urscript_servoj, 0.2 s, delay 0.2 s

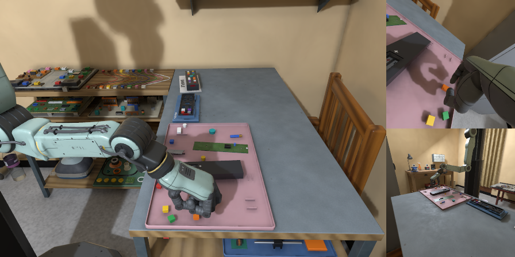R joints 29 -2 102 8 -64 -13, 527 -199 829, 1 0 -100, 96 -30 1, 5, tips 22 39 129, 24 74 131, 8 52 90, -14 48 79. Torso joints 725. Camera 433 -659 1359, 17 84 -52, 98 -22 -3
servoj([0.5129, -0.0283, 1.7822, 0.1459, -1.1099, -0.2330])
rq_move(244)
set_thumb([0.022, 0.039, 0.129])
set_index([0.024, 0.074, 0.131])
set_middle([0.008, 0.052, 0.090])
set_ring([-0.014, 0.048, 0.079])
set_torso([0.725])

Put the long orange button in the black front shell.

servoj([0.5104, -0.0286, 1.7510, 0.1458, -1.0782, -0.2350])
set_index([0.023, 0.074, 0.131])
